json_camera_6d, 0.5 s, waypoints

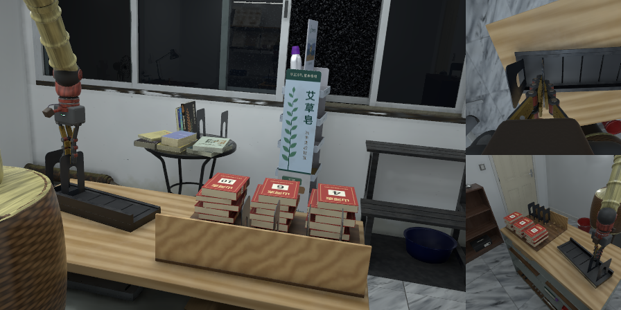R -536 10 1433, -6 96 28, 89 18 -43, 1. Base. Camera 588, 5 -96 -27
{"arm": {"position": [-0.536, 0.010, 1.433], "rotation": [0.459, -0.224, 0.859, 0.886, 0.180, -0.427], "gripper": 0.001}, "base": [0.000, 0.000, 0.000]}

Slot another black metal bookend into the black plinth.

{"arm": {"position": [-0.536, 0.012, 1.434], "rotation": [0.459, -0.224, 0.860, 0.886, 0.179, -0.427], "gripper": 0.028}, "base": [0.000, 0.000, 0.000]}
